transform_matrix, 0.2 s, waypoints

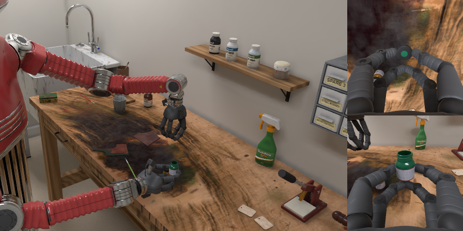R 644 77 105, 60 78 -17, 79 -61 0, 26, tips 18 -20 146, 18 22 146, -18 5 145, -18 -4 145. L 622 348 108, 0 0 -100, 79 61 0, 23, tips 18 18 146, 18 -22 145, -18 -4 146, -18 5 146. Camera 722 -995 874, -7 89 -45, 99 10 5
right matrix: 0.105 0.794 0.599 0.644 0.135 -0.608 0.783 0.077 0.985 -0.001 -0.171 0.105; gripper: 0.026; thumb: 0.018 -0.020 0.146; index: 0.018 0.022 0.146; middle: -0.018 0.005 0.145; ring: -0.018 -0.004 0.145
left matrix: -0.612 0.791 0.004 0.622 0.791 0.612 0.003 0.348 0.000 0.004 -1.000 0.108; gripper: 0.023; thumb: 0.018 0.018 0.146; index: 0.018 -0.022 0.145; middle: -0.018 -0.004 0.146; ring: -0.018 0.005 0.146

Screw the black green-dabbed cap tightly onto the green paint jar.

right matrix: 0.105 0.794 0.598 0.644 0.135 -0.607 0.783 0.077 0.985 -0.001 -0.171 0.105; gripper: 0.012; thumb: 0.018 0.011 0.129; index: 0.018 -0.022 0.120; middle: -0.018 -0.033 0.115; ring: -0.018 0.033 0.115
left matrix: -0.960 0.278 0.000 0.641 0.278 0.960 0.006 0.260 0.002 0.006 -1.000 0.148; gripper: 0.009; thumb: 0.018 -0.012 0.129; index: 0.018 0.020 0.121; middle: -0.018 0.036 0.113; ring: -0.018 -0.036 0.114
